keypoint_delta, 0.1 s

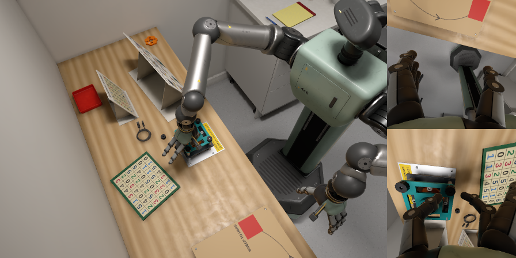R -67 1081 565, -4 100 -3, -78 -4 -62, 36, tips 0 -28 145, 23 103 128, 0 26 147, -23 103 128. L 369 944 257, 0 100 0, -61 0 80, 126, tips 0 76 145, 23 -74 147, 0 -74 147, -23 -74 147. Base. Camera 1222, -3 86 51, 100 4 0

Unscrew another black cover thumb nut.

R501508501498500490499500504t500499500i500500500m500500500r500500500 L500500500
